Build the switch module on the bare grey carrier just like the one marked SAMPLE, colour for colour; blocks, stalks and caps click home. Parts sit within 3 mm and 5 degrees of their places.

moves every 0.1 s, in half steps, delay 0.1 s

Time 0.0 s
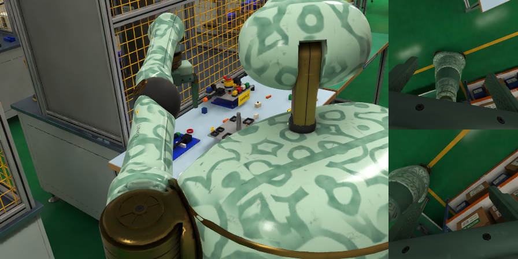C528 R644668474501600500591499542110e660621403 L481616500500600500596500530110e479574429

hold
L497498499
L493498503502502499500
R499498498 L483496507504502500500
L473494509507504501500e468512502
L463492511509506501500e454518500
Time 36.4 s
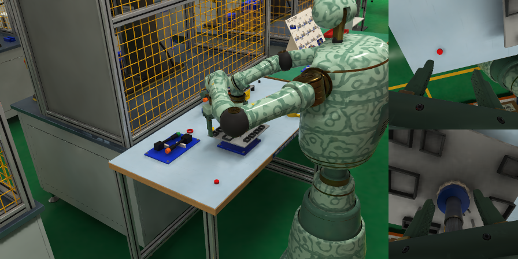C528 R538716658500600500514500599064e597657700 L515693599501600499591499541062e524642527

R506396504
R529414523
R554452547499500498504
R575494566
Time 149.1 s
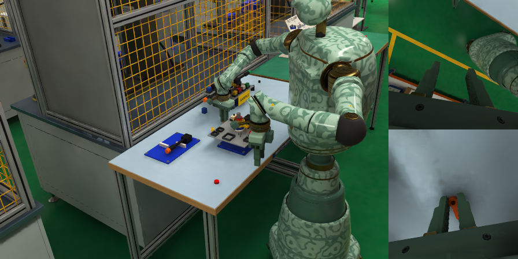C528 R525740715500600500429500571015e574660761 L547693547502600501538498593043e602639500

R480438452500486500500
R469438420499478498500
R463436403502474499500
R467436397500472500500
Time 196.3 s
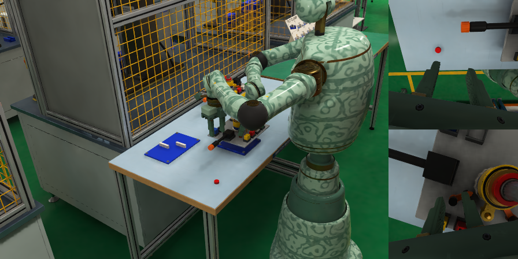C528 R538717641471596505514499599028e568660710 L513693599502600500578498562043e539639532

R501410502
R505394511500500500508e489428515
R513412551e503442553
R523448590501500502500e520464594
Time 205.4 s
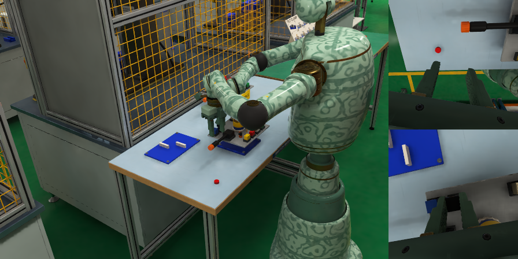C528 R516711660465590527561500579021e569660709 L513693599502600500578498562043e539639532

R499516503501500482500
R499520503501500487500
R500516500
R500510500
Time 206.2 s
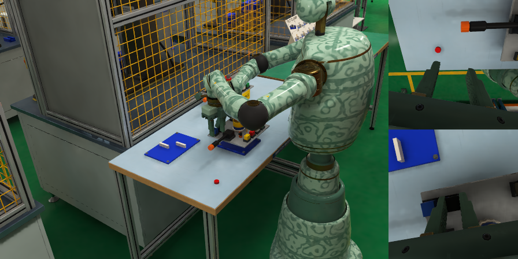C528 R516716660469591527561497579021e569662707 L513693599502600500578498562043e539639532

hold
hold
hold
R499516503
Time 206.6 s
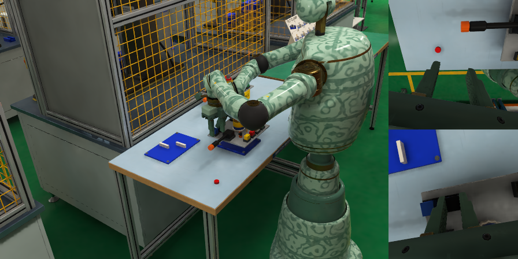C528 R516716660466590527561499579021e569663708 L513693599502600500578498562043e539639532

R497526503
R497524503
hold
hold
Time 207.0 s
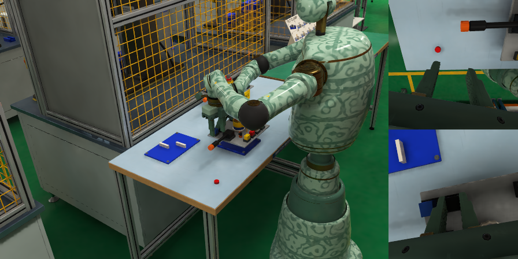C528 R516717660466590527561499579021e570664708 L513693599502600500578499562043e539639532

R499506503
R501498502
R501496502
hold
hold
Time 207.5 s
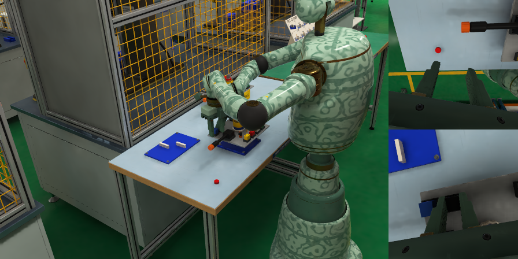C528 R516717660466590527561499579021e569664708 L513693599502600500578498562043e539639532

hold
R501496502500500500511
hold
R502498499
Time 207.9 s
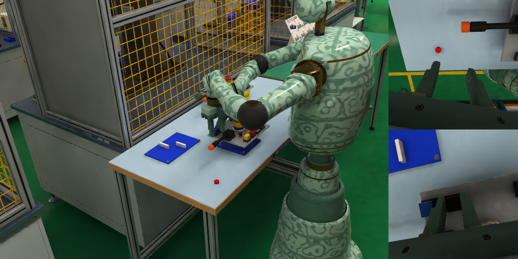C528 R516717660466590526561500579032e570663709 L513693599502600500578498562043e539639532

hold
hold
hold
hold
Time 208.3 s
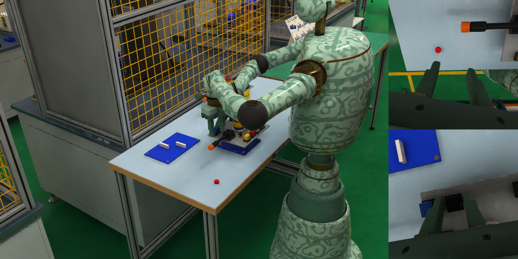C528 R516717660466590526561500579032e570663709 L513693599502600500578498562043e539639532

R500474500 L499520492500500500492
R503446501 L497546482
R505418507501500497500 L495572472
R514406518500496496500 L493588464
R534426551501490491500 L492600460501502502500
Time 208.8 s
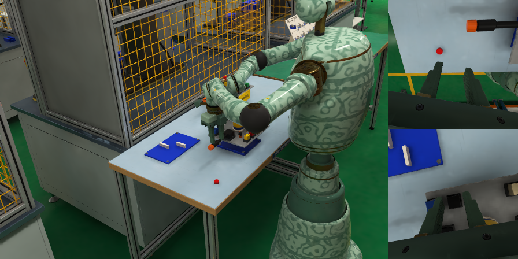C528 R516706661467591526561499579032e568657710 L512702596502600500578498562035e541642530

R557458584501484487500 L492602460
R569480601499480483500e539490614 L494592466
R570492605499478481500e554506614 L495578472
R572496604499478481500e565510607 L496560480
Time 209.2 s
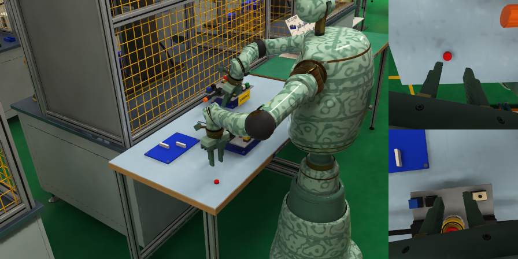C528 R526695676471593522551496586032e572650729 L510724588502600500579498562035e544646528

R572496604497478482500 L497544488
R572498604497478482500 L500522496
R573498606498478484500e592506589 L502506499
R574496604498478484500e599510580
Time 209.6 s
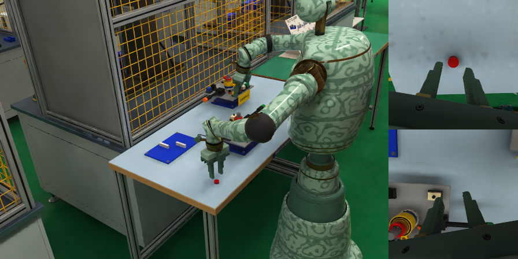C528 R541694698479596515535493593032e588652752 L510734585502600500579498562035e544649528

R574496604498478484500e608510572
R572496604496476484500
R572496604496476484500
R574496604496476484500
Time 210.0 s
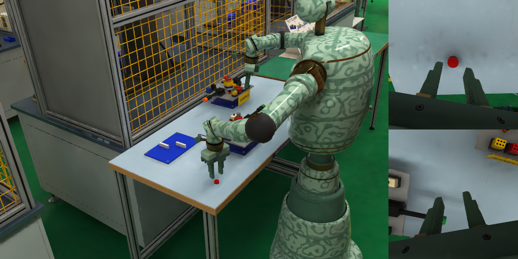C528 R556693720487599510517493598032e611654768 L510734585501600501579499562035e544649528

R571496602494478485500
R565496592495480487500
R557496580495482489500
R543498562496486491500
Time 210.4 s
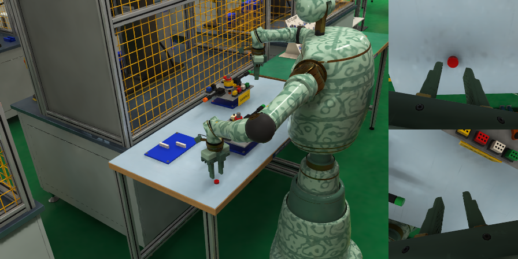C528 R571692741495600504500496600032e635651775 L510734585501600500579499562035e544649528

R529498544498490494500
R516500524
hold
hold
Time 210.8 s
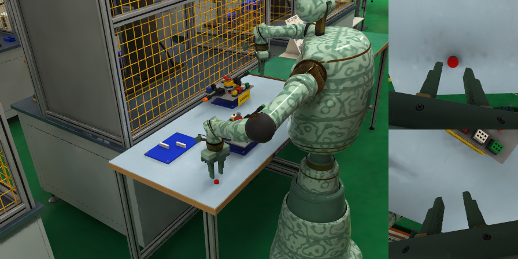C528 R578692751499600501492499600032e645648776 L510734585501600500579499562035e544649528

hold
hold
hold
R501498497
hold
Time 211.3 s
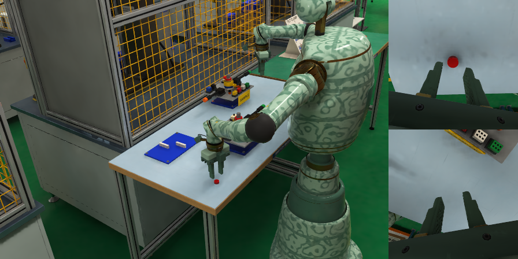C528 R578692751499600502492498600032e645648776 L510734585501600500579499562035e544649528

hold
hold
L500522500
L500544500
L500540500
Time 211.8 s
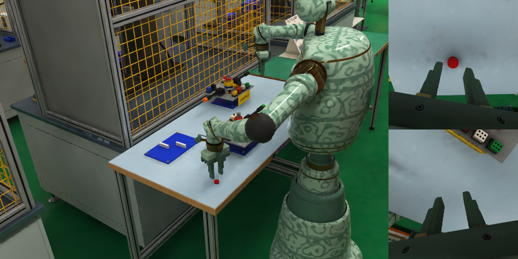C528 R578692751499600502492498600032e645648776 L510735585501600500579499562035e544649529

L500524500500502500500
L501512497
L502506499
hold
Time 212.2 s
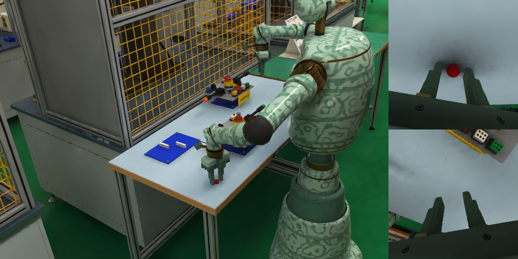C528 R578692751499600502492498600032e645648776 L510742585501600500579499561035e543652530

hold
L500500500500500500465
hold
hold
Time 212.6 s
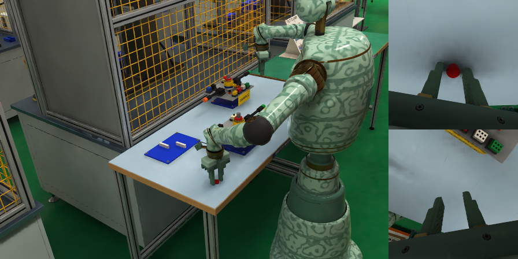C528 R578692751499600502492498600032e645648776 L510742585501600500579499561021e543652530

hold
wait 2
L500474500
L501444502
L503414507
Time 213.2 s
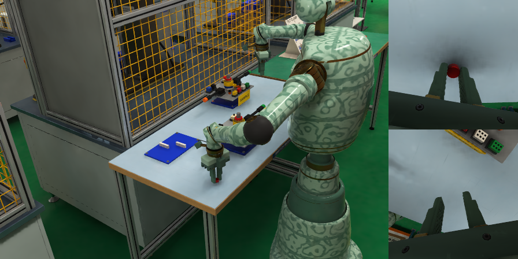C528 R578692751499600502492498600032e645648776 L510738585501600500579499561020e543651530

L506396519
L518408553
L526428589
L530446609e439500560
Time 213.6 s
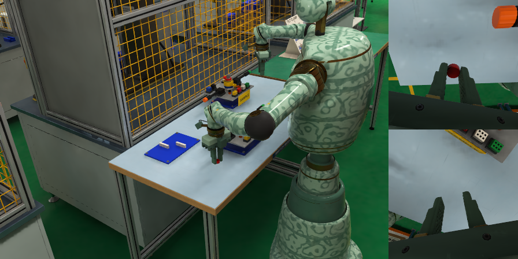C528 R578691751499600502492498600032e645648776 L512719593501600500579499561020e543646528

L532454617
L534456618
L535458615
L533458616
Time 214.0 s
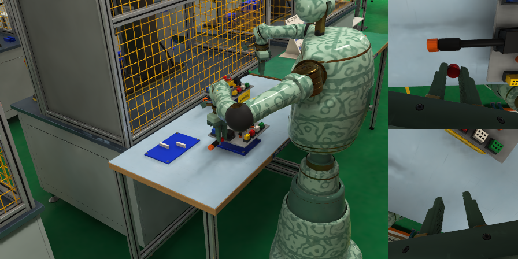C528 R578692751499600502492498600032e645648776 L519709618501600499579499561020e530646544

L533458616
L534458618
L533458616
L533458616
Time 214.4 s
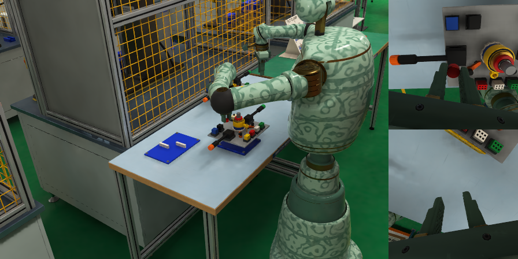C528 R578692751499600502492498600032e645648776 L526700643501600498579500561020e518642568

L533458616
L533458616e503472616
Re499508498 L533464614e512480616
L530500602
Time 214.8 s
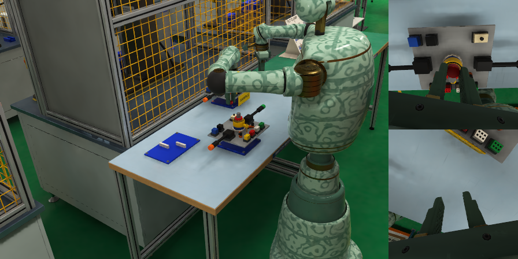C528 R578691751499600502492498600032e645648776 L532691668501600498579500561020e516635595

L523542586
L512574549
L504588514
L499578498
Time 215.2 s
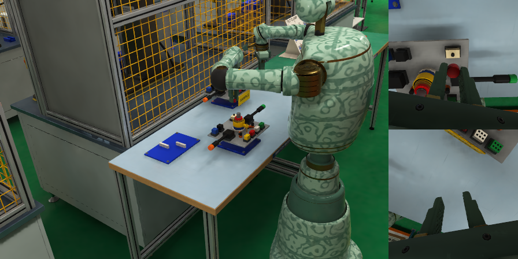C528 R578692751499600502492498600032e645649775 L537701683501600498579501561020e520639613

L497556497
L499528498
L499510498
hold
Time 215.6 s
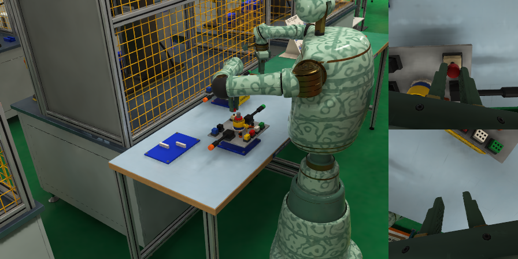C528 R578692751499600502492498600032e645649775 L536711683501600499579500561020e520648613

hold
L501508497
L500516496
L500518496502500499500
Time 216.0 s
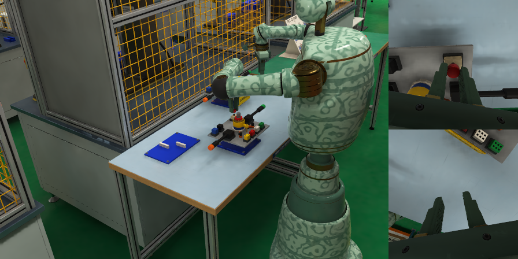C528 R578692751499600502492498600032e645649775 L536712682501600499579500561020e521649612

L499514498
L500512500
L503510501
L502508499
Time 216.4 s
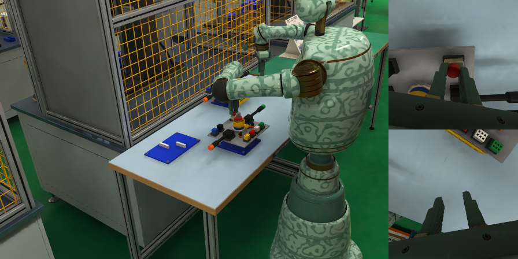C528 R578692751499600502492498600032e645649775 L536715682501600500579499561020e521651611

R500500500
hold
hold
L500510500e504516498
L499520498
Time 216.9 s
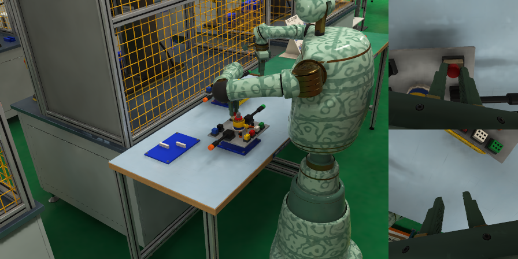C528 R578692751499600502492498600032e645649775 L536716682501600500579499561020e521652611

L499520498
hold
hold
hold
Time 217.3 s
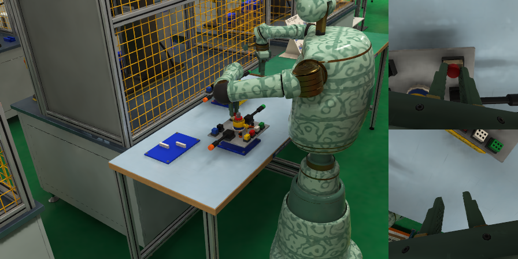C528 R578692751499600502492498600032e645649775 L536717682501600500580499561020e521653611

L499508498
L499498498
L499496498
hold
